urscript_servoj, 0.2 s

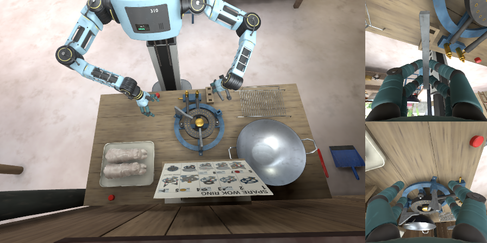R joints 75 38 -96 105 77 -59 -96, 448 -39 931, 9 33 -94, -97 26 0, 84, tips 18 -50 131, 19 50 131, -19 50 131, -19 -49 131. L joints 36 71 -49 100 -86 103 -44, 337 350 949, -46 -18 -87, 36 -93 1, 4, tips 19 10 129, 19 -11 131, -19 -10 130, -19 11 130. Torso joints 781. Base. Camera 887 175 1831, -35 -4 -93, 3 100 -5
servoj([1.3149, 0.6559, -1.6790, 1.8298, 1.3371, -1.0237, -1.6820]) # right
rq_move(64) # right
set_thumb([0.018, -0.050, 0.131]) # right
set_index([0.019, 0.050, 0.131]) # right
set_middle([-0.019, 0.050, 0.131]) # right
set_ring([-0.019, -0.049, 0.131]) # right
servoj([0.6320, 1.2345, -0.8513, 1.7484, -1.5036, 1.7927, -0.7634]) # left
rq_move(245) # left
set_thumb([0.019, 0.010, 0.129]) # left
set_index([0.019, -0.011, 0.131]) # left
set_middle([-0.019, -0.010, 0.130]) # left
set_ring([-0.019, 0.011, 0.130]) # left
set_torso([0.781])
set_base([0.000, 0.000, 0.0000])

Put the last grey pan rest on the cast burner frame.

servoj([1.3136, 0.6564, -1.6798, 1.8307, 1.3359, -1.0221, -1.6817]) # right
rq_move(63) # right
set_ring([-0.019, -0.050, 0.131]) # right
servoj([0.8679, 1.0551, -1.0231, 1.6524, -1.6873, 1.9788, -1.1154]) # left
rq_move(255) # left
set_thumb([0.018, -0.027, 0.100]) # left
set_index([0.019, 0.038, 0.076]) # left
set_middle([-0.019, 0.038, 0.078]) # left
set_ring([-0.019, -0.036, 0.079]) # left
set_base([0.000, 0.000, -0.0003])
